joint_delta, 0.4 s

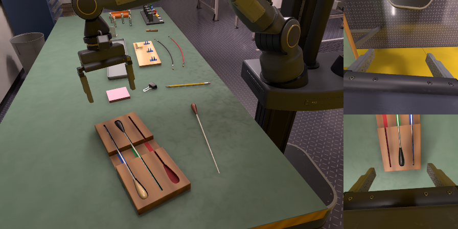R joints 59 33 -33 50 25 84 72, 226 -740 985, 17 7 -98, 39 -92 0, 110. L joints -48 33 -1 87 -14 75 52, 371 -69 1055, 0 0 -100, 0 100 0, 110. Torso joints 494. Camera 834 -624 1330, -81 6 -59, 11 99 -5

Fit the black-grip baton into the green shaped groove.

done
